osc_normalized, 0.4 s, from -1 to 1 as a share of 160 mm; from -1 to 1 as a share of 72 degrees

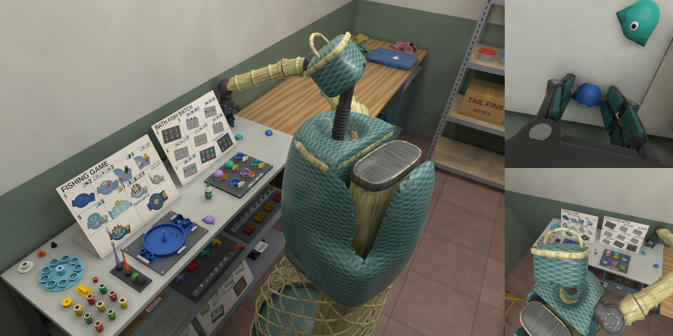R 910 -244 17, 0 0 -100, -17 98 0, 57. Camera -512 903 1137, 57 -55 -61, -67 -74 3

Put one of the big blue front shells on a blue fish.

[-0.059, -0.004, 0.291, 0.000, 0.000, 0.000, 0.16]
